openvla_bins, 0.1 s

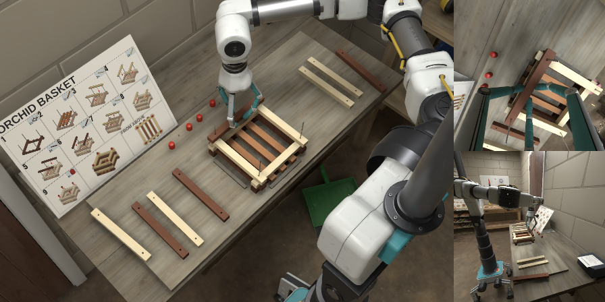R 29 -90 1417, 5 56 82, 70 57 -43, 26, tips 0 -18 198, 18 9 199, -17 9 200. Base. Camera 1264, -1 -52 -85

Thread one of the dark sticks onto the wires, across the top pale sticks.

128 128 128 128 128 128 16 128 128 128 128 128 128 128 128 128 128 128 128
